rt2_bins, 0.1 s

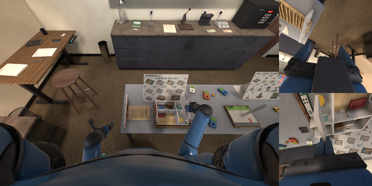R 461 -383 211, 51 0 -86, 0 100 1, 7. L 299 241 218, 50 6 -87, -40 90 -17, 94. Base. Head 0 56. Camera 101 0 951, 56 0 -83, 0 -100 0

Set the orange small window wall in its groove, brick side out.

0 126 109 128 128 128 128 255 128 128 128 128 128 128 1 128 128 128 128 128
